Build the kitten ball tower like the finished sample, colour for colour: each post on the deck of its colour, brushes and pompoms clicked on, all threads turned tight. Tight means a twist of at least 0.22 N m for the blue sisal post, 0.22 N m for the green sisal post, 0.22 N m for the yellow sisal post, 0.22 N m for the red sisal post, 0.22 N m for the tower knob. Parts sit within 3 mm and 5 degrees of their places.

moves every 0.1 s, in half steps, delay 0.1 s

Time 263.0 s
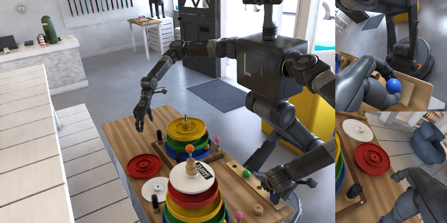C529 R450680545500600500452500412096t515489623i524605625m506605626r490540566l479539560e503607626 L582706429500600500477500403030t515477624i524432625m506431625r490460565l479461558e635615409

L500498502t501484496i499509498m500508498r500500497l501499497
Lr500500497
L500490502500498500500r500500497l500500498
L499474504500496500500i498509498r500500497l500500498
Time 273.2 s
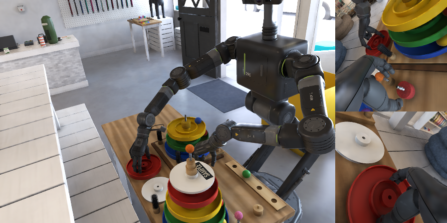C529 R446708496500600500456500410084t515497625i524596626m506596625r490540564l479539558e502629573 L519691472500600500589500455056t515489625i524418626m507418625r490460566l478461560e600624414

R500478502500498500500i499487501r500500497
R502456502t501522501r500500497l501500498
R505418503500494500500t501523501r500500497l500500498e477446531
R507384505500490500500r500500497l500500498e473428540
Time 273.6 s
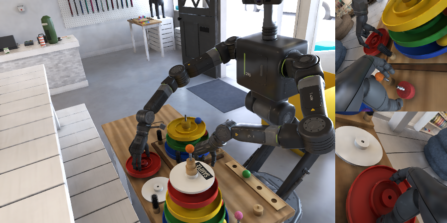C529 R447700496500600500458500409083t515497625i524595626m506596625r490540561l479539555e499624577 L519691472500600500589500455056t515489625i524418626m507418625r490460566l478461560e600624414

R514364510500486500500e476420547
R525362514500486500500r500501497l500501498e481422554
R543368523500486500500e487424563
R561376534500486498500e493428572
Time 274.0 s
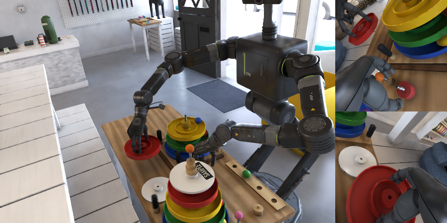C529 R451673498499600500467500406083t515497625i524595626m506596625r490541558l479540553e495608588 L519691472500600500589500455056t515489625i524418626m507418625r490460566l478461560e600624414

R579390543500486498500m500488500r500501499l500501499e501434581
R594408550500486498500e507444582
R608428558500484500500e513456585
R615440560500484500500t501523501r499501499l500501499e520466586
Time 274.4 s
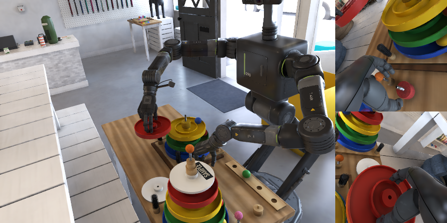C529 R466655506499600500475499403083t515497625i524595626m506596625r490541557l478541552e496598601 L519691472500600500589500455056t515489625i524418626m507418625r490460566l478461560e600624414

R619456564502486498500e523476579
R623466563502486498500e526482577
R619486562502486498500e527494572
R608502556500486498500e526502562
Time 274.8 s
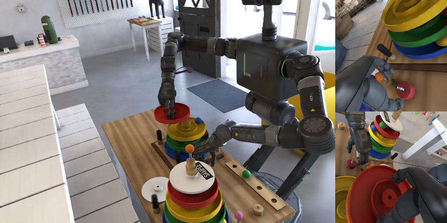C529 R493647520499600500487500401083t515497625i524595626m506595625r489542556l478542551e502592622 L519691472500600500589500455056t515489625i524418626m507418625r490460566l478461560e600624414

R574526537500490498500e515510536 Le500500500
R536534518500494498500
R511522504
R504514501502498498500
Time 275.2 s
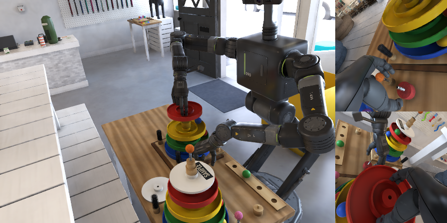C529 R503653526500600500491500400083t515497625i524595626m506595625r489542556l478542551e504594627 L519691472500600500589500455056t515489625i524418626m507418625r490460566l478461560e600624414

hold
hold
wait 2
R500500500
R502504498
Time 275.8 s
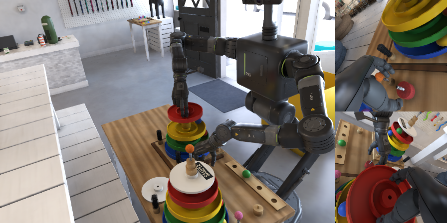C529 R503653526500600500492500400083t515497625i524595626m506595625r489542556l478542551e504594627 L519691472500600500589500455056t515489625i524418626m507418625r490460566l478461560e600624414

R502508500
R502508500
R502510502
R502510502
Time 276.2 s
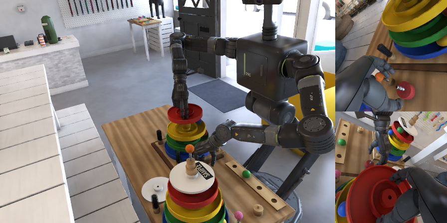C529 R503655525500600500492500400083t515497625i524595626m506595625r489542556l478542551e503595627 L519691472500600500589500455056t515489625i524418626m507418625r490460566l478461560e600624414

R502510502
R502508500
R502510500
R502510502
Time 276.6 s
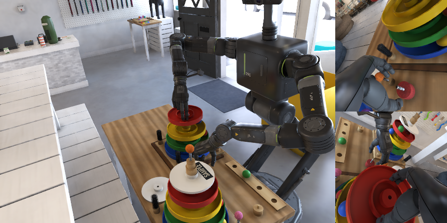C529 R503657525500600500492500400083t515497625i524595626m506595625r489542556l478542551e503596626 L519691472500600500589500455056t515489625i524418626m507418625r490460566l478461560e600624414

R502510502
R502508502
R502508500
R502510500
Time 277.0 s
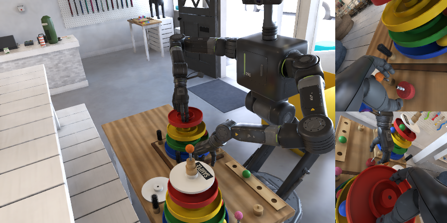C529 R503660525500600500492500400083t515497625i524595626m506595625r489542556l478542551e503597626 L519691472500600500589500455056t515489625i524418626m507418625r490460566l478461560e600624414

R502510500
R502510502
R502510502
R502510502
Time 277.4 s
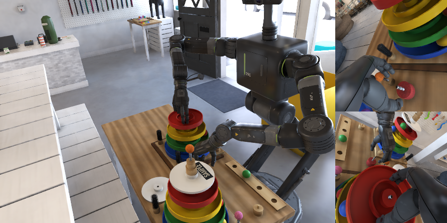C529 R503662525500600500492500400083t515497625i524595626m506595625r489542556l478542551e503598626 L519691472500600500589500455056t515489625i524418626m507418625r490460566l478461560e600624414

hold
hold
R502498500t501518502i498491501m501490500r500501500 L502504500
R500496500t500507501i499497500m500496500 L500512500
